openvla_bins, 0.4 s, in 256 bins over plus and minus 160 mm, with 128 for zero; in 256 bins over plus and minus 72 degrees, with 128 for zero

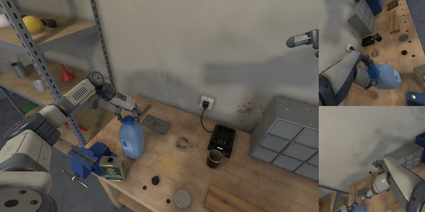R 249 -109 256, -52 -8 85, 83 -25 49, 96, tips 15 -12 123, 21 106 124, 4 106 125, -13 107 122, -28 104 102. L -136 62 692, 0 74 67, -100 2 -3, 39, tips 16 -17 125, 24 -71 125, 5 -73 124, -11 -43 56, -22 -42 51. Camera 761, 0 -74 -67

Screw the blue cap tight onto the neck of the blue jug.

128 128 128 128 128 128 255 128 128 128 128 128 128 128 128 128 128 128 128 128 128 128 128 126 126 127 114 115 158 127 136 128 128 118 128 128 119 128 128 129 132 128 130 131
